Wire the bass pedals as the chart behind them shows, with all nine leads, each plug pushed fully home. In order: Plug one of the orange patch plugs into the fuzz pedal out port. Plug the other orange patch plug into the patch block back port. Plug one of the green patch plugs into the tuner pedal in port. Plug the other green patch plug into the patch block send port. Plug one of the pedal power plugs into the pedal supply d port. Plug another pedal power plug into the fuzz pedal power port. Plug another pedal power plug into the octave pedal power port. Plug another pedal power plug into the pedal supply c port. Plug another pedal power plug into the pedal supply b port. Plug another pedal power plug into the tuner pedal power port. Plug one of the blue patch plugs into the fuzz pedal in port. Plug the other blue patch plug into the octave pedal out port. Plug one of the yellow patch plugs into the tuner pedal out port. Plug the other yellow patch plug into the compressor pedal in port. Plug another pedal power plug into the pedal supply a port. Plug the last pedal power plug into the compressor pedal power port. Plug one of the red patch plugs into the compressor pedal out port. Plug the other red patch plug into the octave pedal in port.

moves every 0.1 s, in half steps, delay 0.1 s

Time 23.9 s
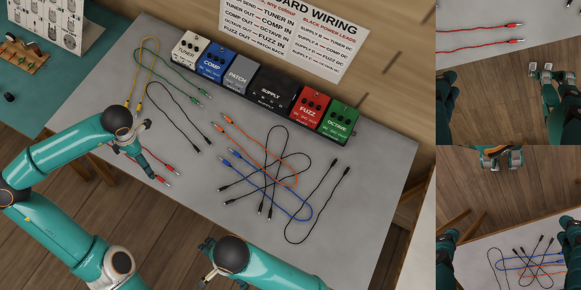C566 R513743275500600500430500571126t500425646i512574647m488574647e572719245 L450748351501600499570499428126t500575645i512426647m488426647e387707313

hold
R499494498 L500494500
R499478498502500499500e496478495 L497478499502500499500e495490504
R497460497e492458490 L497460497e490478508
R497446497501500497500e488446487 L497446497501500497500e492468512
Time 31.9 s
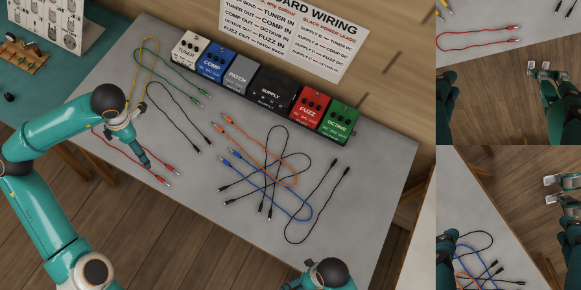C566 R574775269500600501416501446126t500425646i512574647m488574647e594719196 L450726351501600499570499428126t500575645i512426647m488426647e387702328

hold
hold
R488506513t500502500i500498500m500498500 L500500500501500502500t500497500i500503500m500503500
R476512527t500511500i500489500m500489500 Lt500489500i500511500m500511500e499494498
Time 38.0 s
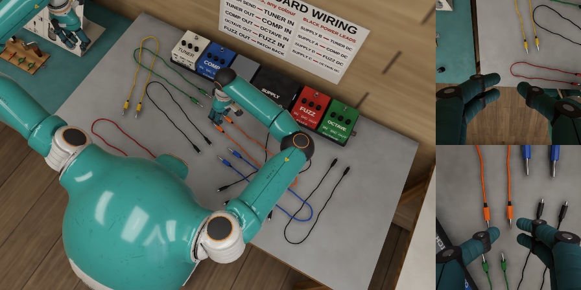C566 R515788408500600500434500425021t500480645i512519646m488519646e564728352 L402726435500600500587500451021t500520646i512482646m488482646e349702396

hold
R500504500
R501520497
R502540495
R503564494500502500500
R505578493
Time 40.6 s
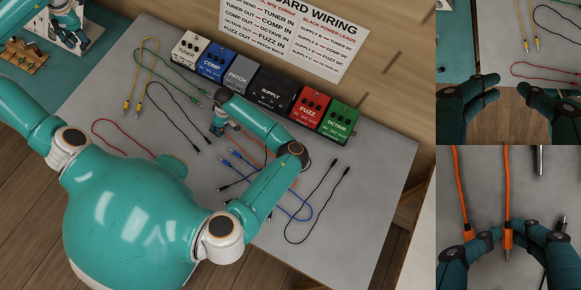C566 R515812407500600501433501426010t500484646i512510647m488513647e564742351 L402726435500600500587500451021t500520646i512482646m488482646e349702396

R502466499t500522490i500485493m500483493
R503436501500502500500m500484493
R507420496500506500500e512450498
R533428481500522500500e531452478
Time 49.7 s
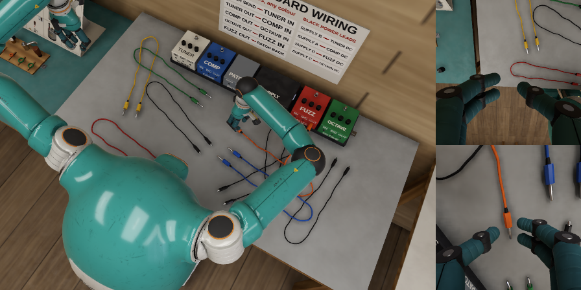C566 R532799407500600500425500433022t500480646i512519647m488519647e572734344 L402726435500600500587500451021t500520646i512482646m488482646e349702396

R500556500
R499540498
R500524500
hold
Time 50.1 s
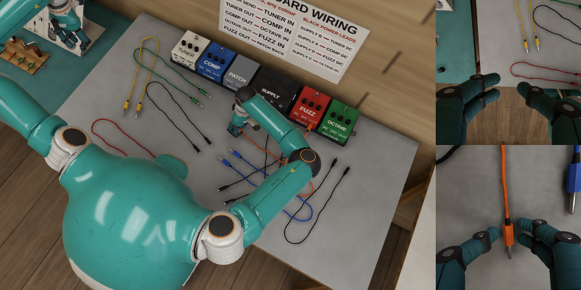C566 R533811407500600500430500428022t500480646i512519647m488519647e571739344 L402726435500600500587500451021t500520646i512482646m488482646e349702396

R500504500
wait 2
Rt500505500i500495500m500495500
hold
R503504501500500500500t500505500m500495500
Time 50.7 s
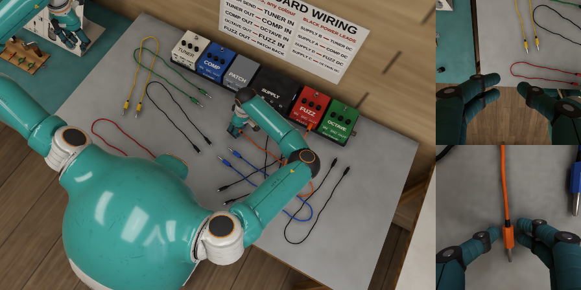C566 R532812407500600500430500428020t500481646i512518647m488519647e571740344 L402726435500600500587500451021t500520646i512482646m488482646e349702396

Rt500505500i500495500m500495500
Rt500505500i500495500m500495500
Rt500503500i500495500m500495500
R499504498t500504498i500497499m500497499
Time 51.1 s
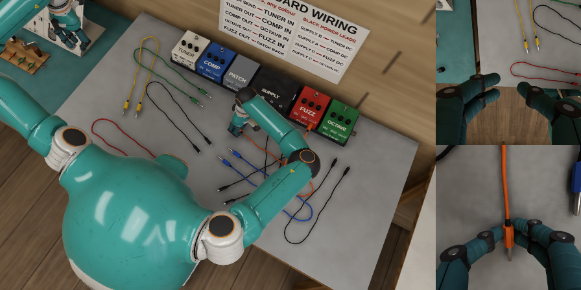C566 R533812407500600501430500428011t500485646i512513647m488514647e571740344 L402726435500600500587500451021t500520646i512482646m488482646e349702396

Rt500512494i500492496m500492496
Rt500520491i500487494m500487494
Rt500520490i500486493m500485493
R502492499i500485494
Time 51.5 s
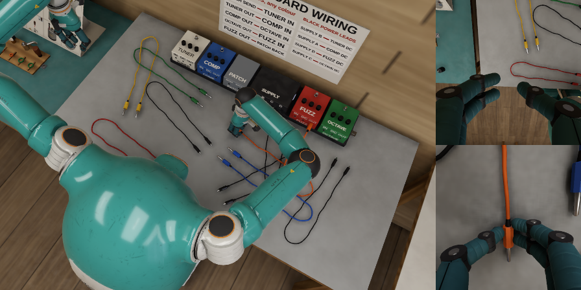C566 R533812407500600500430500428008t500487645i512512646m488512646e571740344 L402726435500600500587500451021t500520646i512482646m488482646e349702396

R502474499
R500446500500502500500t500516493i500487495m500487495
R496422497500506500500t500513495i500490496m500490496
R482424485500528500500
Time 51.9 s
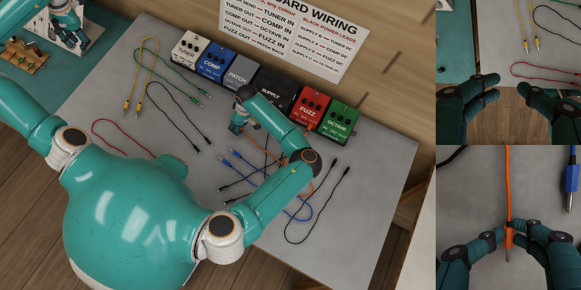C566 R533807407500600500430500429007t500488645i512512646m488512646e572737344 L402726435500600500587500451021t500520646i512482646m488482646e349702396

R462446466500564500500
R452472451500590500500t500514493i500489495m500489495e508484493
R446488445500600500500e504492495
R447498447499598503500t500516492i500487494m500488495e502502499
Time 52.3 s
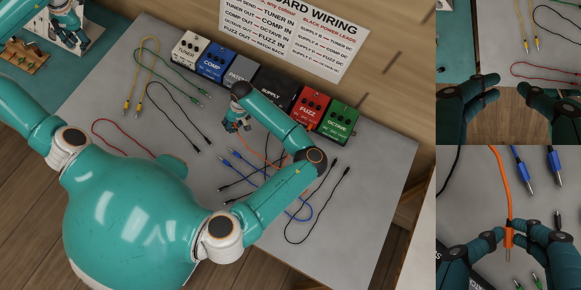C566 R526794400501600501407501462007t500487645i512512646m488512646e574731342 L402726435500600500587500451021t500520646i512482646m488482646e349702396

R449500451499594503500t500518491i500486494m500486494
R458502457498580501500i500485494m500485494
R469498469500558500500
R480500481498536501500t500516493i500487495m500487495
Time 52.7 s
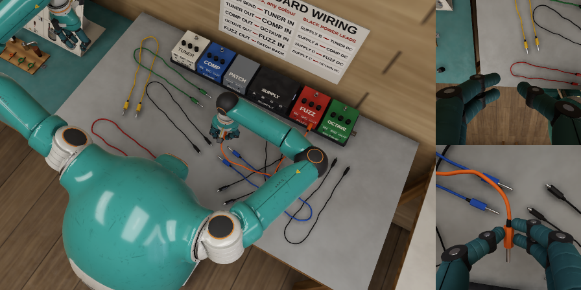C566 R516794390500600500404500528007t500488645i512512646m488512646e574732342 L402726435500600500587500451021t500520646i512482646m488482646e349702396

R492500493498516501500t500513495i500490496m500490496
R497502499
hold
Rt500513494
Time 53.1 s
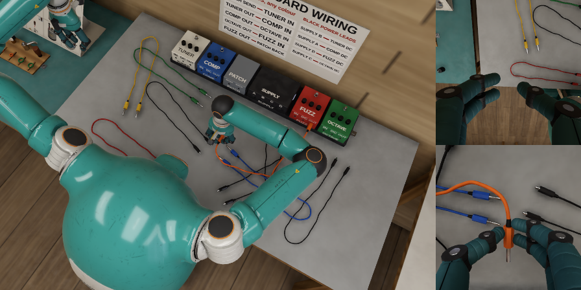C566 R513794387500600500410500543007t500487645i512512646m488512646e573733343 L402726435500600500587500451021t500520646i512482646m488482646e349702396

hold
B503506500
B508514500
B512522500
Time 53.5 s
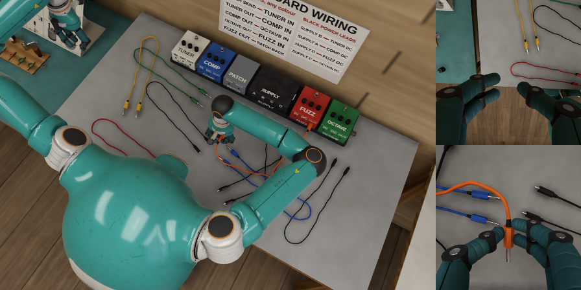C566 R513794388500600500410500543007t500487645i512512646m488512646e573733344 L402725436500600500587500451021t500520646i512482646m488482646e348702397

B514525500
B514524501
B511519501
B505510500
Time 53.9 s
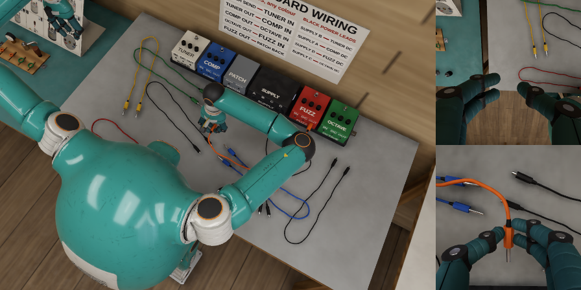C566 R506794399500600500410501543007t500487645i512512646m488512646e567733353 L395726447500600500587500451021t500520646i512482646m488482646e342702406

hold
hold
hold
hold
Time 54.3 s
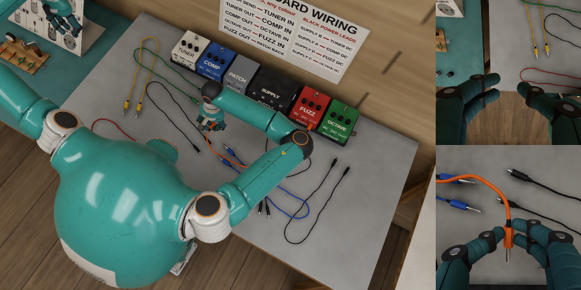C566 R505794400500600500410500543007t500487645i512512646m488512646e565733356 L394726447500600500587500451021t500520646i512482646m488482646e341702409

hold
hold
hold
hold
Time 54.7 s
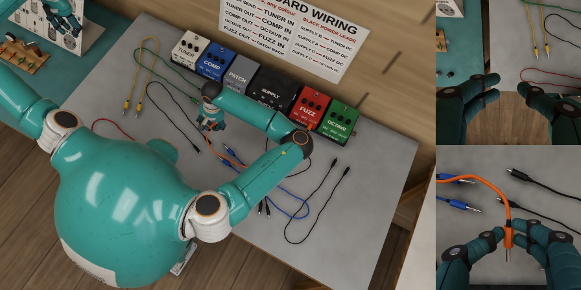C566 R505794400500600500410500543007t500487645i512512646m488512646e566733356 L394726448500600500587500451021t500520646i512482646m488482646e341702409

hold
R509500516
R520500535
R531500556
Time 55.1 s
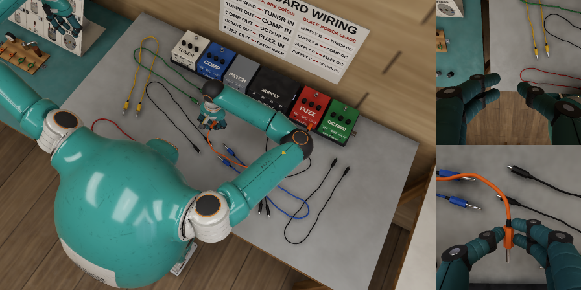C566 R507794402500600500410500543007t500487645i512512646m488512646e565733356 L394726448500600500587500451021t500520646i512482646m488482646e341702409

R540500571
R548500581
R550502584t500515493i500488495m500488496
R545512580t500517492i500486494m500487495
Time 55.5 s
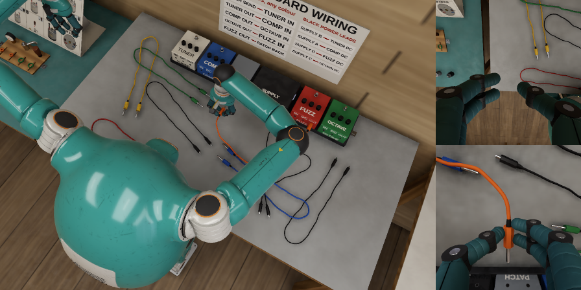C566 R516794418500600499410500543007t500487645i512512646m488512646e563733359 L394726448500600500587500451021t500520646i512482646m488482646e341702409

R539522570t500519491i500485493m500485494
R529526552
R519526533
R509516516t500518491
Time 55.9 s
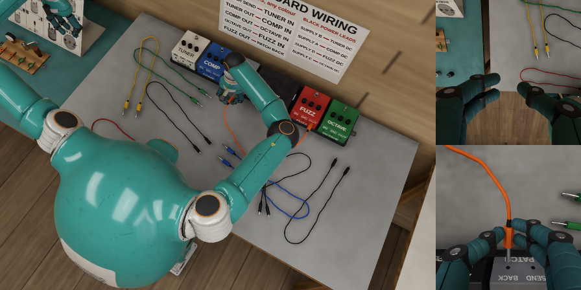C566 R523799431500600499410500543007t500488645i512512646m488512646e557735364 L394726448500600500587500451021t500520646i512482646m488482646e341702409

R502506503t500513494i500489495m500490496
hold
hold
R509506511t500513494
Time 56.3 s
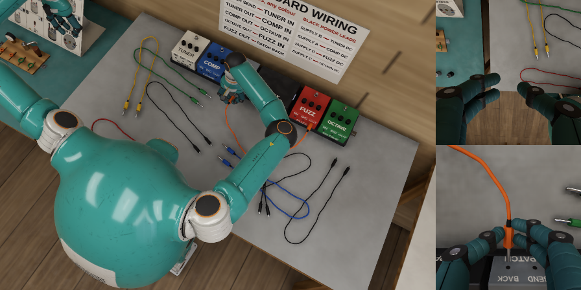C566 R524800433500600500410500543007t500487645i512512646m488512646e556736365 L394726448500600500587500451021t500520646i512482646m488482646e341702409

R515510523500498500500
R514508524500496500500
R511502519
R507498512
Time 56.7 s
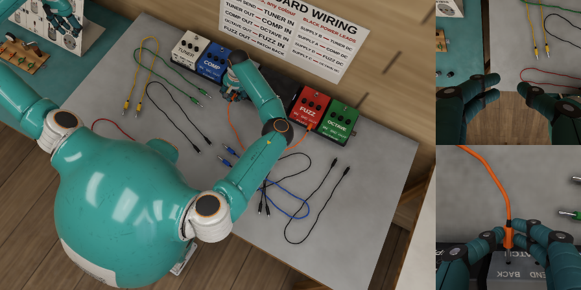C566 R526802437500600500409500541007t500487645i512512646m488512646e553737367 L394726448500600500587500451021t500520646i512482646m488482646e341702409

R502500503
Ri500489496
hold
hold
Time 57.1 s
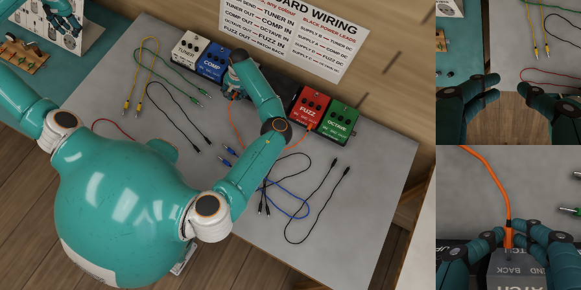C566 R527802438500600500409500541007t500487645i512512646m488512646e552737367 L394726448500600500587500451021t500520646i512482646m488482646e341702409

R505500509
R510500517
R513498523i500488495m500489496
R514498524t500516493i500486494m500487495
